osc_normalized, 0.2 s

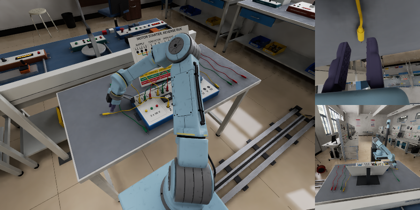R 576 83 850, 6 44 -90, -99 13 0, 24. Base. Head -32 49. Camera 6 144 1481, 56 -34 -76, -52 -85 0

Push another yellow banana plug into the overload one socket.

[0.028, 0.104, -0.071, 0.172, -0.036, -0.232, 0.34, 0.000, 0.000, 0.000, 0.000, 0.000]
